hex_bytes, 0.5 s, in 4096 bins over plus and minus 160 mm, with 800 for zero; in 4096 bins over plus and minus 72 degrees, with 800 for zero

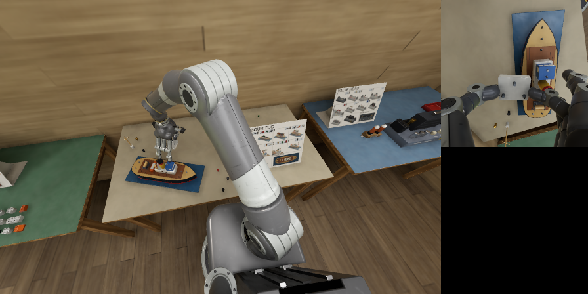R -269 702 512, 0 100 1, -27 0 -96, 46, tips 0 -37 159, 30 95 176, 0 33 160, -30 95 177. Base. Camera 926, 0 82 57, 100 0 0

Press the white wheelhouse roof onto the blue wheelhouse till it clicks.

81FC149CA7FA803755CA6800800800800800800800800800800800800800800800
